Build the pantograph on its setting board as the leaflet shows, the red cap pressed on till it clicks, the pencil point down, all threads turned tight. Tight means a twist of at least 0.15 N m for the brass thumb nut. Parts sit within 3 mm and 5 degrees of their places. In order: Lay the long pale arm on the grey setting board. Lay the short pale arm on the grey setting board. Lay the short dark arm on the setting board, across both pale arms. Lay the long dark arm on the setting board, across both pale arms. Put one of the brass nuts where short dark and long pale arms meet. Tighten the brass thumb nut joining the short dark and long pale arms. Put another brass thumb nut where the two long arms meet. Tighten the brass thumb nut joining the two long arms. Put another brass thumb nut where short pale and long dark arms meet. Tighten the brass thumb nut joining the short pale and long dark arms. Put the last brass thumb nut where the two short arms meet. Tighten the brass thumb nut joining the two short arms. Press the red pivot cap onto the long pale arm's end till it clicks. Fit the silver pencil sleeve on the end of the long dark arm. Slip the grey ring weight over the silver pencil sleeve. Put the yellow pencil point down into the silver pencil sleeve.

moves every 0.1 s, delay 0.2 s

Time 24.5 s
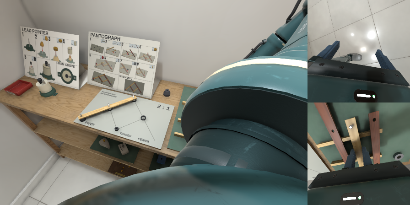C546 R552635340501600501595500469021e583510330 L426722211493583445435538565110e428607211 E452546

R470473518500517500500
R456478523499521500500
R446483524500523500500
R439489520500521500500
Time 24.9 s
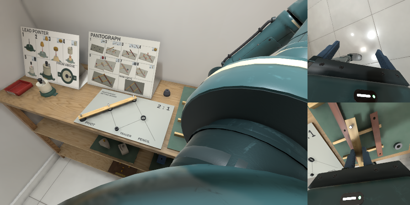C546 R544622345501600501588500453021e583506328 L426722212493583445435538565110e428607212 E452546

R436494517500519500500
R437498513500516500500
R439501509501515500500e483596520
R438505505501513500500
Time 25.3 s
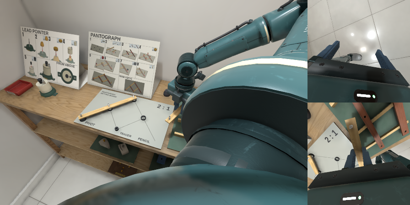C546 R519618353500600500571499429021e582531338 L426722211493583445435538565110e428607211 E452546

R435508502501511500500
R434514497500510500500
R435517495501508500500
R445523495501505500500
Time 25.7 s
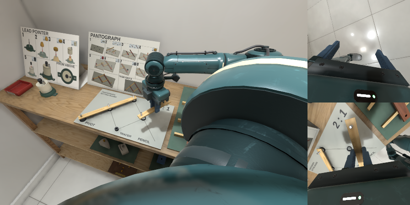C546 R496620355500600500557500418021e570561342 L426722211493583445435538565110e429607212 E452546

R457527496501503500500
R474528498
R489524500
R500515500500500501500
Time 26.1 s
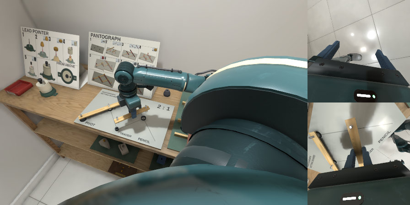C546 R471630353501600499549499413021e544581342 L426722211493583445435538565110e429607212 E452546

R502506500
R501501500
hold
hold
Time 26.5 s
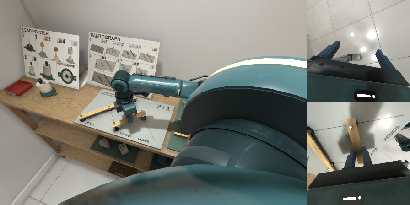C546 R470635353500600500549500413021e545582341 L426722211493583445435538565110e429607212 E452546

R501504501500501499500e500498502
R502508501
R501508501
R501504500501501500500
R500501500
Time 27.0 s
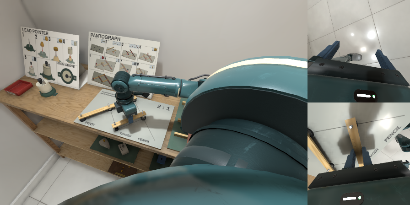C546 R471636353501600500548499412021e545581341 L426722211493583445435538565110e429607212 E452546

hold
hold
R500501500
R500503500
R500506500
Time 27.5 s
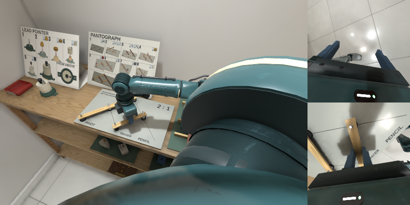C546 R471638353501600501547500412021e545582341 L426722211493583445435538565110e429607212 E452546

R500507500
R500505500
hold
R500501500
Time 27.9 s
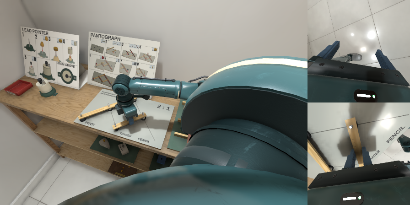C546 R471640353501600500547500412021e545582340 L426722211493583445435538565110e429607212 E452546

hold
R500500500500500500511
hold
hold
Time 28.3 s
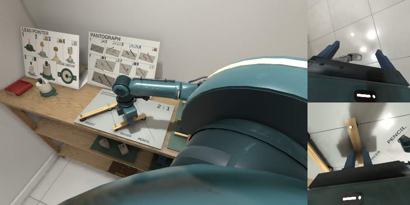C546 R471640353501600500547500412022e545583340 L426722211493583445435538565110e429607212 E452546

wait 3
R500499500
R501491499
R502481499500499500500
R503471499500497500500
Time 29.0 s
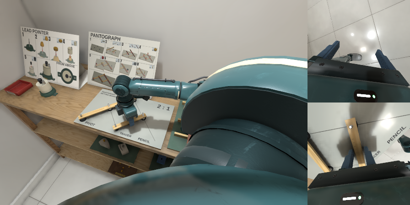C546 R471640353501600501547500412032e545583340 L426722211493583445435538565110e429607212 E452546

R505467499499496500506
R516468500499492500500
R531473502500487500500
R548478504500484500500
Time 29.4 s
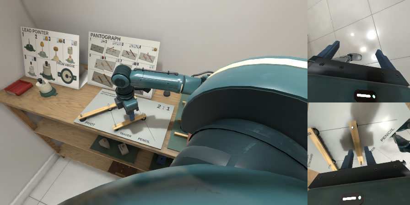C546 R474626353501600500553500415038e548577343 L426722211493583445435538565110e429607212 E452546

R559481505499483500500
R563485503499483499500
R564487502499484500500
R562491500499485500500
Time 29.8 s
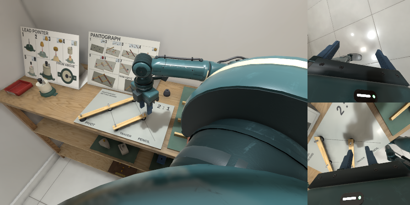C546 R496618355501600501572500430038e570560342 L426722211493583445435538565110e429607211 E452546

R561493498499486500500e529401480
R563495495500487500500e516409473
R565497492500488500500
R565502487500488500500
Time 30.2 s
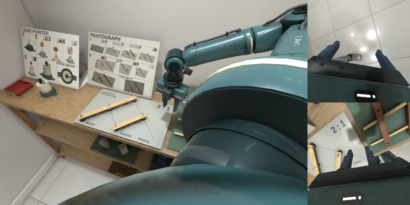C546 R522615354500600501585500447038e584522334 L426722211493583445434538565110e429608212 E452546

R564506483500489500500
R560511477500490500500
R555516471499491500500
R547522469499493500500
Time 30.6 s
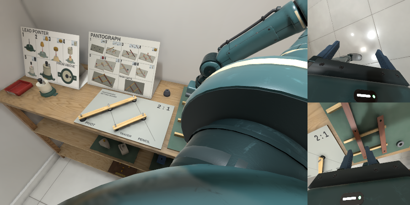C546 R548618347500600501592500462038e585501322 L426722211493583445435538565110e429607212 E452546

R537528469500496500500
R522529477500498500500
R510526488
R502517497
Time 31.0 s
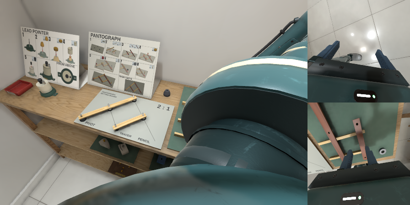C546 R564628335500600500595500469038e586502322 L426722211493583445435538565110e429607212 E452546

R500508500
hold
hold
R500504503500499499500
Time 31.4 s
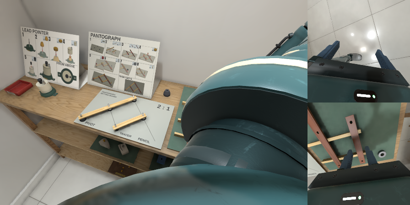C546 R565633334500600500595500469038e588506323 L426722211493583445435538565110e429607212 E452546

R501509506500498499500
R501514506500498500500
R501515503500499500500
R500514500
R500511500
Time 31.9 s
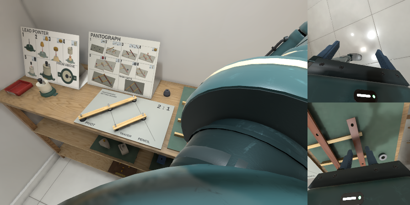C546 R565637336500600500596500471038e588511326 L426722211493583445435538565110e429607212 E452546

R500506500
hold
hold
R500500500500500500462
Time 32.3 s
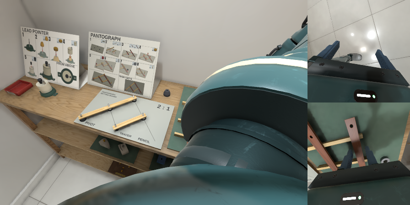C546 R565641336501600500596500471038e588514327 L426722211493583445435538565110e429607212 E452546

hold
hold
hold
hold
hold
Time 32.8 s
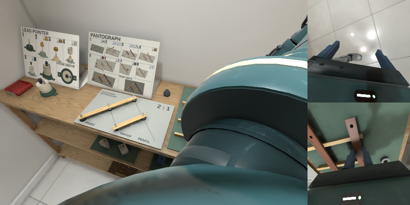C546 R565641336501600500596500471021e588514327 L426722211493583445435538565110e429607212 E452546

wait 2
R499489501500498500500
R498478502500497500500
R497469502500495500500
R495466504500492500500
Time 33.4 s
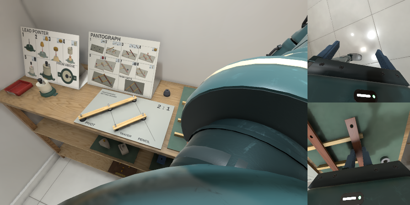C546 R564639336500600500596500472021e588513326 L426722211493583445435538565110e429607212 E452546

R490471512500484500500e489475493
R483479521500476500500
R478487526500470500500
R475489529500465500500
